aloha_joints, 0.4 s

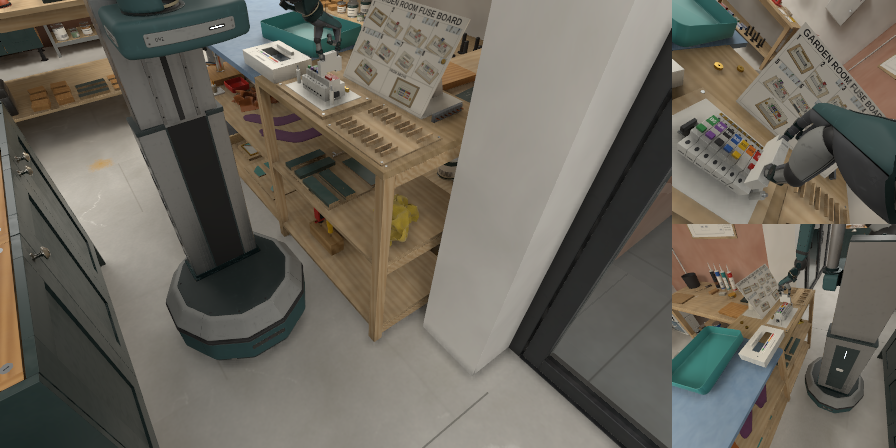R joints -90 43 125 -25 0, 43 483 1018, 0 0 -100, -1 100 0, 25, tips 15 19 124, 16 73 125, 6 44 63. Torso joints 861. Base. Camera 1123 -215 1486, -61 39 -68, 57 82 -3
[-1.574, 0.755, 2.179, -0.438, -0.002, 0.26, 0.015, 0.019, 0.124, 0.016, 0.073, 0.125, 0.006, 0.044, 0.063, 0.861, 0.000, 0.000, 0.000]

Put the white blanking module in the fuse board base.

[-1.571, 0.755, 2.179, -0.438, -0.003, 0.10, 0.017, 0.036, 0.121, 0.017, 0.057, 0.122, 0.006, 0.045, 0.062, 0.861, -0.094, 0.000, -0.003]
